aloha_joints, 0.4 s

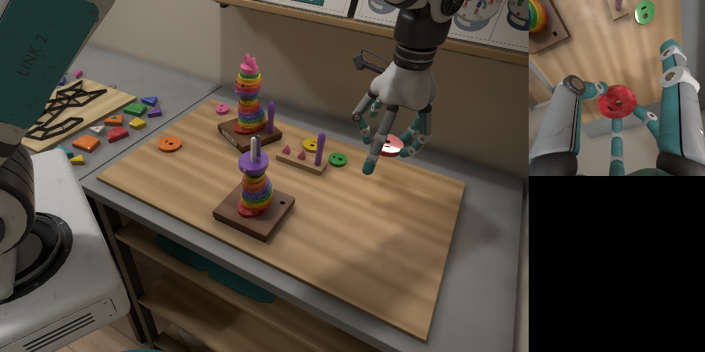R joints 7 33 81 0 66 41, 667 -79 187, 0 0 -100, 66 -75 0, 54, tips 0 -35 146, 94 -31 144, 21 28 146, -20 28 146, -99 -33 140. Torso joints 677. Base. Camera 157 -409 570, 44 62 -65, 83 -56 3
[0.131, 0.573, 1.419, -0.001, 1.146, 0.724, 0.34, 0.000, -0.035, 0.146, 0.094, -0.031, 0.144, 0.021, 0.028, 0.146, -0.020, 0.028, 0.146, -0.099, -0.033, 0.140, 0.677, 0.000, 0.000, 0.000]

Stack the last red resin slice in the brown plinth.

[0.110, 0.462, 1.510, -0.002, 1.172, 0.174, 0.25, 0.000, -0.026, 0.142, 0.094, -0.030, 0.144, 0.015, 0.021, 0.143, -0.016, 0.022, 0.143, -0.099, -0.032, 0.141, 0.677, 0.000, 0.000, 0.000]
